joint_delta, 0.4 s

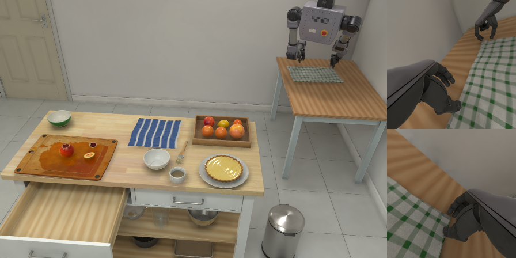R joints 37 -11 31 8 -34 -29, 632 -109 33, 1 -1 -100, 89 45 0, 31, tips 15 24 124, 23 70 125, 5 70 125, -11 40 66, -27 38 59. L joints 0 -7 94 9 -57 -14, 482 173 79, 1 -15 -99, -98 20 -4, 44, tips 15 -17 125, 23 -76 125, 5 -77 125, -11 -40 66, -27 -38 60. Torso joints 574. Base. Camera -2738 -407 1452, 71 39 -58, 49 -87 2

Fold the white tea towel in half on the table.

R536498398481575521501t500499500i500500500m500500500r500500500l500500501 L500500500501500500501t500499500i500500500m500500500r500500500l500500500
